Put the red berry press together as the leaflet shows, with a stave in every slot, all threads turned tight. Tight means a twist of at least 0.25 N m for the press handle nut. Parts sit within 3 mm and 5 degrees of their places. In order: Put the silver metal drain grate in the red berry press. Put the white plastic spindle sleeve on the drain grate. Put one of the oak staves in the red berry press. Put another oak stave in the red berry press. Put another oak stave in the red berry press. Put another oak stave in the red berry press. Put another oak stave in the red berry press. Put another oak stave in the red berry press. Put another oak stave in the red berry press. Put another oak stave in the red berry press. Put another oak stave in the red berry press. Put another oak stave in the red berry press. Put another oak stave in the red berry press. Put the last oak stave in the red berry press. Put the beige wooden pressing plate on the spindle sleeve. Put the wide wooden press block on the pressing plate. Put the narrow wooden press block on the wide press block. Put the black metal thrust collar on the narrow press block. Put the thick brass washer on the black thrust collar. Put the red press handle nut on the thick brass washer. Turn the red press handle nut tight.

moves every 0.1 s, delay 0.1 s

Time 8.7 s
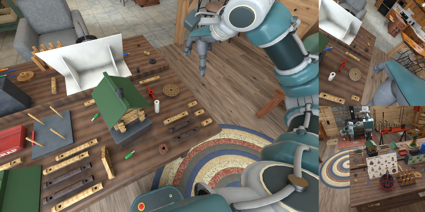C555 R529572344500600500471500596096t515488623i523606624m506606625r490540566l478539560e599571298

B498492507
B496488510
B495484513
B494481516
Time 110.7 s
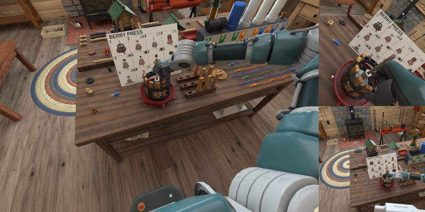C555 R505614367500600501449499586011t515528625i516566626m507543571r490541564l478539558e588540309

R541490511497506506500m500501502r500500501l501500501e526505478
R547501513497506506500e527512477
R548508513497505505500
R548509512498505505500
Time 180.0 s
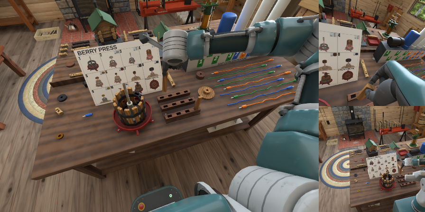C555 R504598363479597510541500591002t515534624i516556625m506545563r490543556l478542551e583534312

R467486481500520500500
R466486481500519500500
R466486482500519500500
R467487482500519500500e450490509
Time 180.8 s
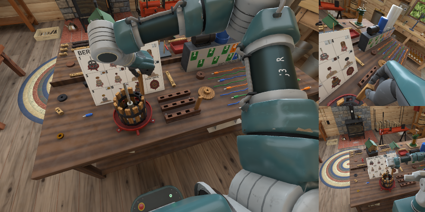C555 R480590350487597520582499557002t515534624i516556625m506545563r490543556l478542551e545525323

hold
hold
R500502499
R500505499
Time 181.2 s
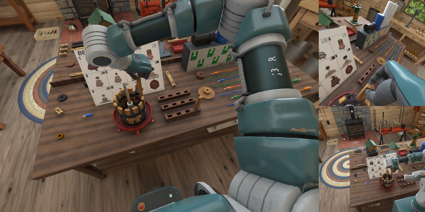C555 R478592349488597520585499553002t515534624i516556625m506545563r490543556l478542551e542525323

R501507499
R500507499
R500506498
R499505498t502509498
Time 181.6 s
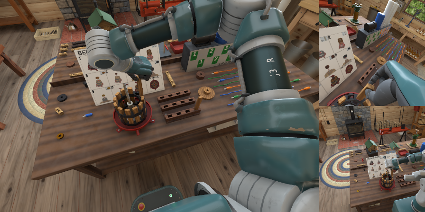C555 R479595350488597520585499553002t515534624i516556625m506545563r490543556l478542551e542527324

hold
R499501499
hold
hold
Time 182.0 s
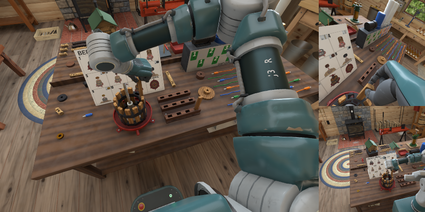C555 R479596349488597520585499553002t516534624i516556625m506545563r490543556l478542551e542527324

R499513499500502500500
R498527498500503499500
R498536499e489518505
R499536499500501500500e491516504
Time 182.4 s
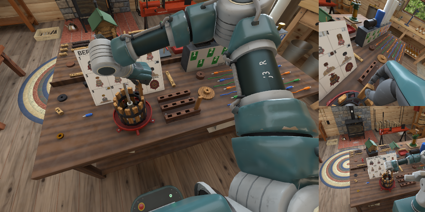C555 R478602350489597520586499551002t516534624i516556625m506545563r490543556l478542551e540531325

R500529498e496517504
R500521498t501507498i501493498e497514503
R500516499t500502499i500498499
R499513499t500499500i500501500
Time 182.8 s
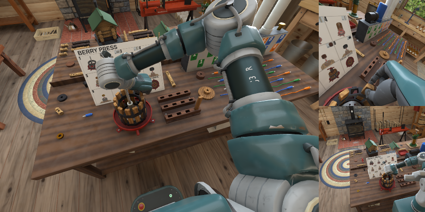C555 R479614349489597520586499551002t516534624i516556625m506545563r490543556l478542551e537537327

R499507498t500499500i500501500
Rt500498500i500502500
Rt500498500i500502500
R500499499t500497500i499503500
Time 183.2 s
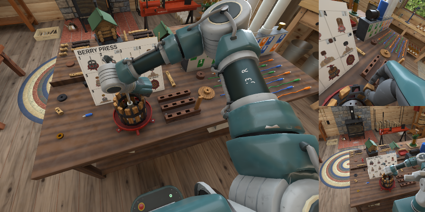C555 R478618349489597520586499551005t516532624i516558626m506545563r490543556l478542551e537539327

Rt500498500i499505500m500499503r500499502l500499502
R499498499t499500500r500499504l500499503
R499488499500499500500t500498500i500505500m500499507r501497505l501498506
R501475499500497500500i500504500m500500504r500499506l501499503
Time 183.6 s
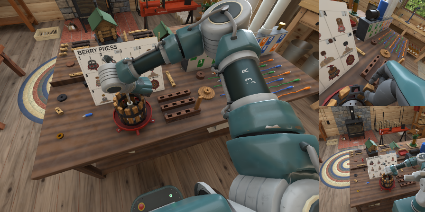C555 R478618349489597520586499551009t515530624i516563625m506545565r490542558l478541552e537539327

R511471499500491500500
R521476498500485500500t500499500m500500502r500500504l500500502e536480493
R531486499500482500500m500500502r500500502
R536495500500481500500m500500502r500500502
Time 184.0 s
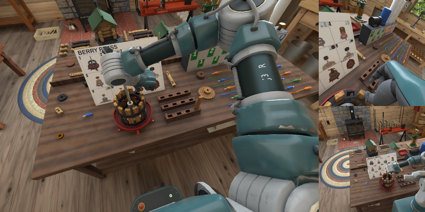C555 R483608349486597519579499561013t515528624i516567625m506544569r490540564l478540556e546532325

R539501500500481500500m500500502l500500502
R539502499500481500500m500500502r500500501e558501480
R538502499500481500500m500500502l501500501
R538501499500481500500m500500502
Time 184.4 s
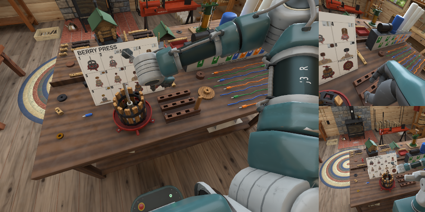C555 R498607349481597514560500580013t515528624i516567626m506544572r490540566l478540559e569531318

R538502499500482500500l501499501e563520465
R538502499500482500500e562527459
R538502499500481500500e557531453
R538501500501481500500e552531448
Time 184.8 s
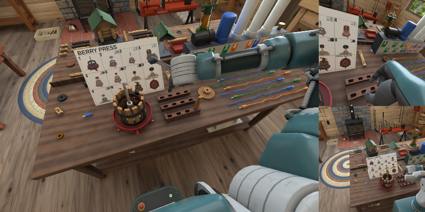C555 R514608349478597508536500593013t515528624i516567625m506544574r490540566l479539560e594538304

R539501500501481500500
R539502499500481500500
R538502500500481500500
R538503500500481500500
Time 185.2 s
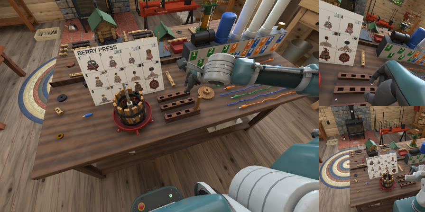C555 R530609349476597502509500600013t515528624i516567625m506544574r490540566l479539560e612550283

R535508500500481500500
R531514499500481500500
R521520499500484499500
R510523500501488499500
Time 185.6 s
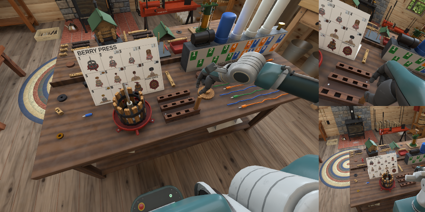C555 R545612350476597495482501598013t515528624i516567625m506544574r490540566l479539560e618557267

R502516499
R499506499500498500500
R499500498
hold
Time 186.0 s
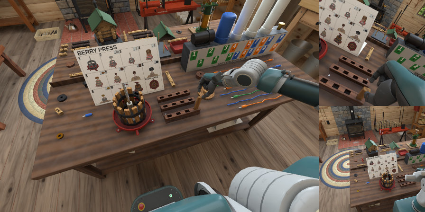C555 R548619350477597493471500596013t515528624i516567625m506544574r490540566l479539560e618557266

R499500498
R498506499
R498514498t500501500i500498500
R499517498t500504500i500495500
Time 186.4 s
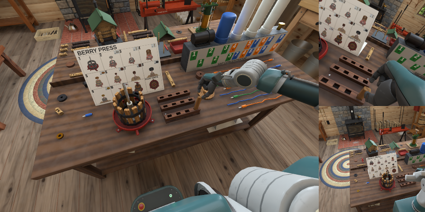C555 R548620350477597493471500596013t515528624i516567625m506544574r490540566l479539560e618557267

R499515498
R499508499t500504500i500495500
Rt499503500i500495500
R499500498t499503500i500495500
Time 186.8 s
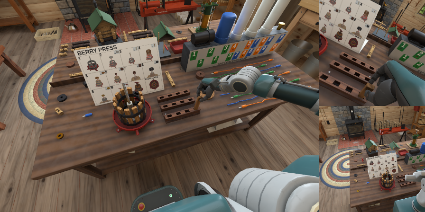C555 R548626349477597492471501596007t515531624i516562626m506544574r490540566l479539560e618557268

R499500498t500503500i501494500
Rt500504500i501494500
Rt501503499i501496498
Rt501507498i501492497m500500498r500500498l500500498
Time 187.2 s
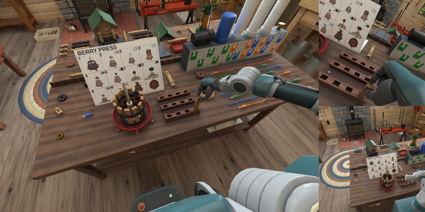C555 R548626349477597493471501596002t515533625i516557626m506544574r490540566l479539560e618557268

Rt501510497i501491496m500500497r500500497l501500497
Rm500500497
Rt501510497i502490497m500500497r500500497l501501497
R499497499m500500497r500500497
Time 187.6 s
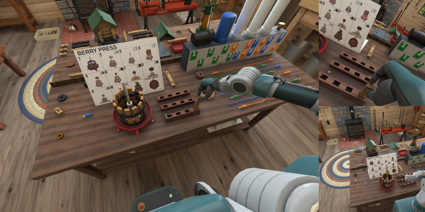C555 R548626349477597493471501596001t515534624i516556625m506544571r490540563l479539557e618557268

R499486499m500500497l500500498
R498473499m500500497r500500497l500500498
R491465500501502500500
R481464503501504500500m500500497r500501497l500501498
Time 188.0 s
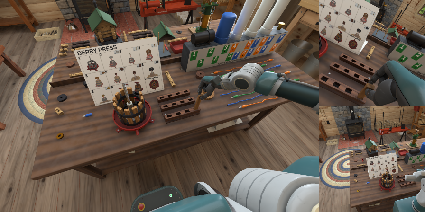C555 R548621349477597493471500596001t515534624i517557626m507544568r490540560l479540554e618557267

R466472507500508499500
R454482511499512499500m500500497r500501498l500501498
R449488512500513500500
R449488512500513500500
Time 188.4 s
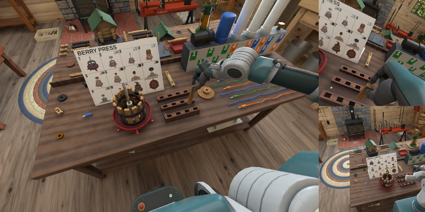C555 R535609353477597495482501598001t515534624i517557626m507544565r490541558l479541552e614553277

R449488511500514500500m500501499r499501499l500501499
R449488511501514500500e460479549
R449488511501514501500
R449486511501514501500
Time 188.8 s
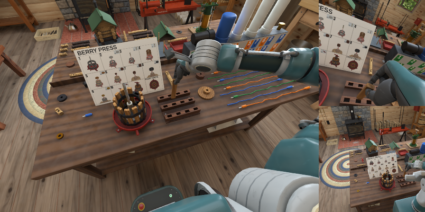C555 R514605358477597500501500600002t515534624i517557626m507545563r490542556l478542551e601545298

R449486508500514500500
R450484505500514500500e446484533
R452480498500514500500e447482526
R454475490500514500500e449481520
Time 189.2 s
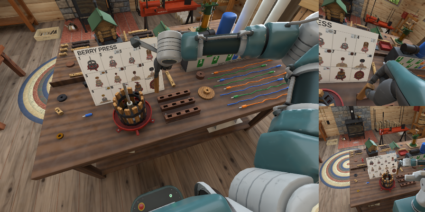C555 R494599362477597505521500598002t515534624i517557626m507545563r490542556l478542551e580538315

R457474482500514500500e451482515
R461476478500513500500e454483510
R473492482500510500500e465492507
R486510490500507500500
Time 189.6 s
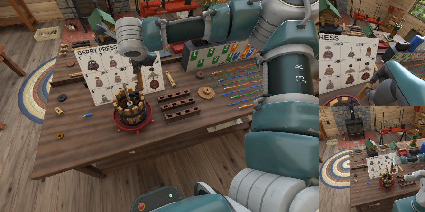C555 R476589357478597510540500591002t515534624i517557626m507545563r490542556l478542551e559530322

R496514496500504500500
hold
hold
hold
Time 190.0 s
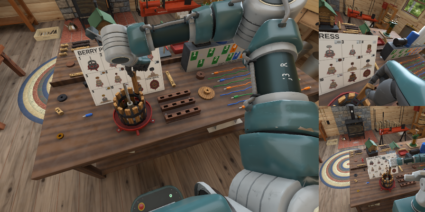C555 R473593355479597511547500588002t515534624i517557626m507545563r490542556l478542551e553531324

Rt502510497r500501499
hold
R499501499
R499503499
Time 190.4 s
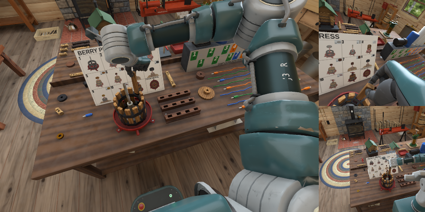C555 R473593355479597511547500588002t515535624i517557626m507545563r490542556l478542551e553531324

R499504500
R499505499
R499506499
R499506498
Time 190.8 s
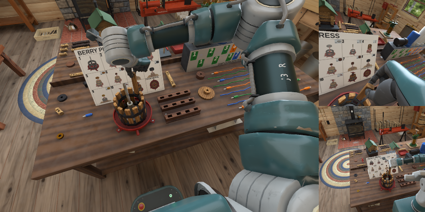C555 R472594355479597511547500588002t515535624i517557626m507545563r490543556l478542551e553532324

R499505499
hold
hold
hold
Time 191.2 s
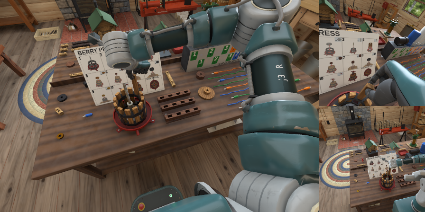C555 R472596355479597511547500588002t515535624i517557626m507545563r490543556l478542551e552533324

R499513498501503500500
R498527497501506499500e488513505
R498537497500505499500e487516505
R499536499
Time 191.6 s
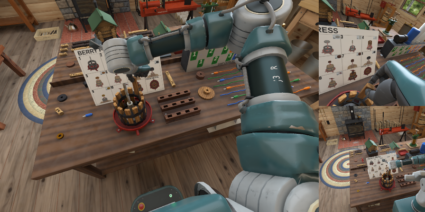C555 R472602355480597512550499587002t515535624i517557626m507545563r490543556l478542551e550536326

R500530499
R500521499t502507498i501492497
R499515498t500502499i500497499
R499513498t500499500i500501500
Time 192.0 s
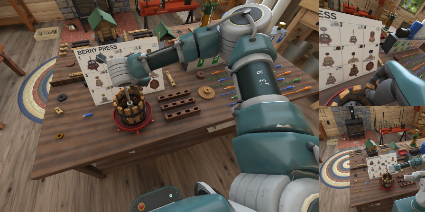C555 R472614355480597513552500586002t515534624i517557626m507545563r490543556l478542551e547541327

R499507499t500499500i500501500
R500502499t500499500i500502500
Rt500498500i500502500
Rt500496500i499506500m500500502r500499502l500499501
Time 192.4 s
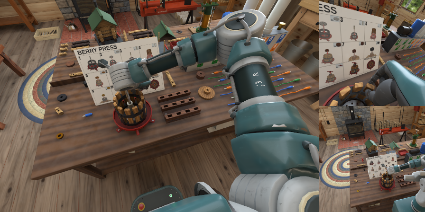C555 R472618355480597513552499586005t515532624i516558626m507545563r490543556l478542551e547544327

Rm500501504r500497503
Rt500499500m500499505r500498506l501498505
R500493499t500498500i499503499m500498507r500499504l501499504
R501480499t500493500i499508499m500498506r500500503l501499506e505488498
